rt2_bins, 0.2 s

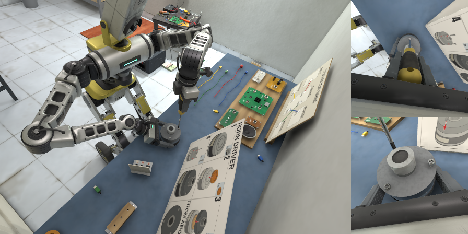R 439 -52 805, 56 66 -50, 76 -65 0, 92. L 453 -17 994, -1 -1 -100, 87 -49 0, 33. Base. Camera 749 -440 1538, -39 51 -77, 71 69 10

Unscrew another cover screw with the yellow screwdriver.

0 128 128 128 128 128 128 51 129 129 128 128 128 35 214 128 128 128
